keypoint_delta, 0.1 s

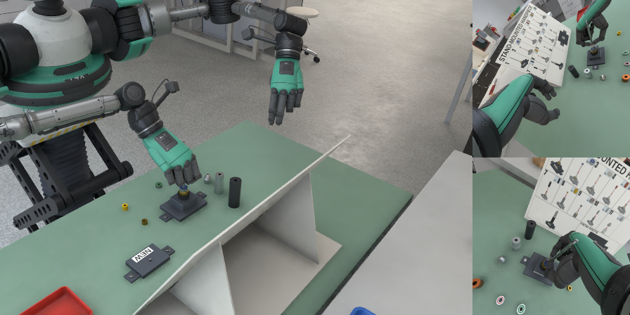R -81 576 777, 13 97 18, 77 1 -64, 1, tips 18 35 107, 18 59 108, 6 43 74, -9 40 66, -21 39 60. L 126 480 927, 0 100 -1, 8 1 100, 27, tips 15 -26 124, 24 -68 126, 7 -67 125, -10 -40 66, -22 -39 60. Base. Camera 656, 3 55 84, 100 -6 0

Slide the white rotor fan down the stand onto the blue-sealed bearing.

R501523500495500503502501497t499500500i499501501m500500499l500500500 L502501500499500504499500495t500500500i500500500m500500500r500500500l500500500 B500500500
